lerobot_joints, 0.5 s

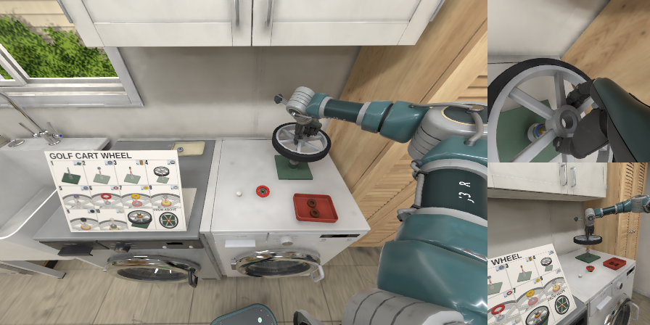R joints 108 57 -117 86 -117 82 -83, 609 -414 1032, 0 0 -100, 42 -91 0, 51, tips 15 15 124, 23 79 126, 7 81 125, -10 43 56, -22 42 51. Torso joints 729. Base. Camera 132 -27 1453, 68 -19 -71, -27 -96 0
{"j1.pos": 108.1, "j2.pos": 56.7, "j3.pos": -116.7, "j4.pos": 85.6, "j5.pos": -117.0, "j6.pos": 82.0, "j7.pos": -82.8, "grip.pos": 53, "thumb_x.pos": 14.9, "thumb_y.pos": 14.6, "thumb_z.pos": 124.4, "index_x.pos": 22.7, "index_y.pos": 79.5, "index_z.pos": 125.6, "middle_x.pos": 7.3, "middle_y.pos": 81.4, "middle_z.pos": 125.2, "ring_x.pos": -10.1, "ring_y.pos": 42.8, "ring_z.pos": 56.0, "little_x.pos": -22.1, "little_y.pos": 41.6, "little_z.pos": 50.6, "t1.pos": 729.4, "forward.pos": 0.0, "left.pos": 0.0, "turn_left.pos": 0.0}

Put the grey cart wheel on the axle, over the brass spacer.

{"j1.pos": 101.8, "j2.pos": 55.1, "j3.pos": -117.6, "j4.pos": 83.6, "j5.pos": -119.1, "j6.pos": 78.5, "j7.pos": -77.1, "grip.pos": 37, "thumb_x.pos": 16.1, "thumb_y.pos": 36.2, "thumb_z.pos": 120.4, "index_x.pos": 23.1, "index_y.pos": 68.5, "index_z.pos": 124.4, "middle_x.pos": 5.8, "middle_y.pos": 70.4, "middle_z.pos": 123.0, "ring_x.pos": -10.6, "ring_y.pos": 42.2, "ring_z.pos": 56.5, "little_x.pos": -21.8, "little_y.pos": 41.6, "little_z.pos": 50.5, "t1.pos": 729.5, "forward.pos": 0.1, "left.pos": 0.2, "turn_left.pos": 0.0}
